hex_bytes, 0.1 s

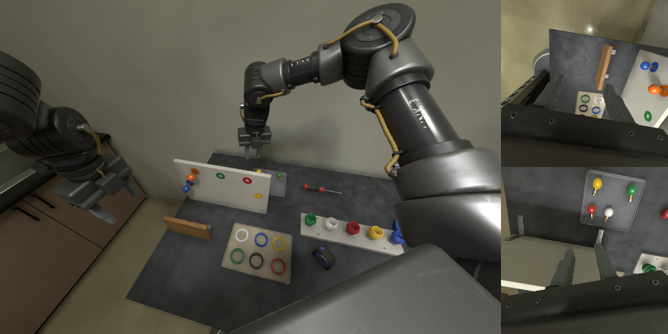R 9 427 500, -4 99 10, 99 2 17, 33. L -313 354 225, 0 100 0, 30 0 95, 64. Base. Head -19 45. Camera 683, 0 70 71, 100 0 0

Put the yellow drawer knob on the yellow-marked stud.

8E082A9127D084F92DBAF8008008008008008006AF800800800800800
